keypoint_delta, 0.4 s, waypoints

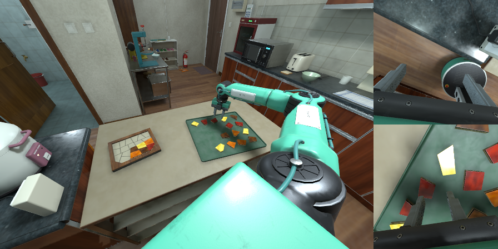R 222 541 684, 1 100 0, 86 -1 -50, 42. L -638 371 -14, 0 100 0, 79 0 61, 110. Base. Head -37 42. Camera 1428, 0 67 74, 100 0 0

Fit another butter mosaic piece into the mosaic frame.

R556517526499500499502500505 L500500500 B500500500
